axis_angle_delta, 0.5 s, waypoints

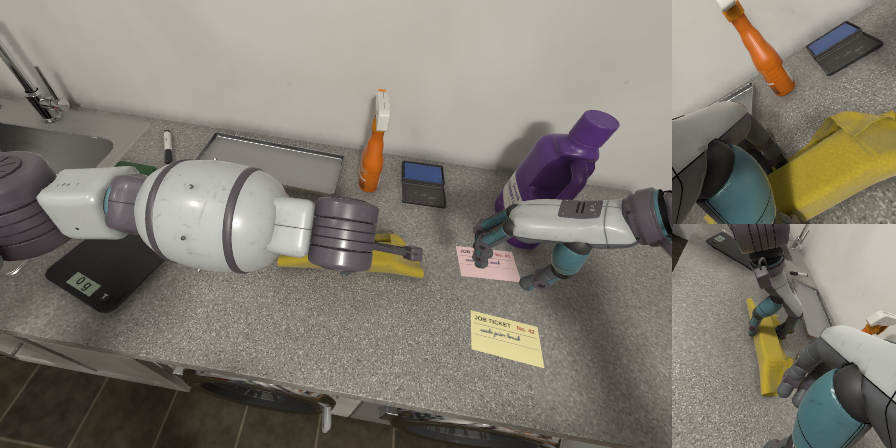R 648 -491 1064, 0 0 -100, 44 90 0, 50, tips 21 23 153, 30 93 155, 6 93 155. L 701 -235 940, 0 0 -100, -99 -16 0, 46, tips 22 -22 154, 30 -89 155, 6 -89 155. Base. Camera 354 -244 1473, 61 6 -79, 18 -98 7

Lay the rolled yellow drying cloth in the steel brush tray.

right position: 0.0 0.0 0.0; gripper: 5.0; thumb: 0.0 0.0 0.0; index: 0.0 0.0 0.0; middle: 0.0 0.0 0.0
left position: -0.1 0.0 3.1; gripper: 3.1; thumb: 0.1 -2.0 -0.4; index: -0.1 1.5 -0.3; middle: 0.0 0.9 -0.3
base: 0.0 0.0 0.0
